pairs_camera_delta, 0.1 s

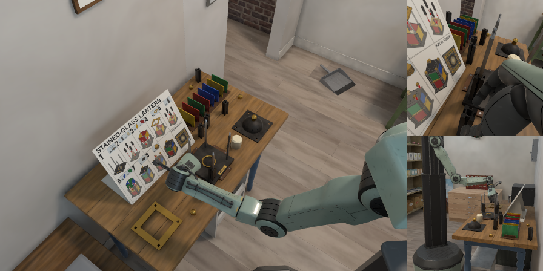R -100 145 1399, -31 38 87, 61 -62 49, 23, tips 19 27 148, 20 86 150, 8 52 89, -13 49 80. Base. Camera 1285, 1 -61 -79

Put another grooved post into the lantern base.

position x=-4 y=+6 z=+13 rotation rx=+0.0 ry=-0.1 rz=+0.1 grip=-1 thumb thumb_x=+0 thumb_y=+0 thumb_z=+0 index index_x=-1 index_y=+0 index_z=+0 middle middle_x=+0 middle_y=+0 middle_z=+0 ring ring_x=+0 ring_y=-1 ring_z=-1 | base forward=+0 left=+0 turn_left=+0.0
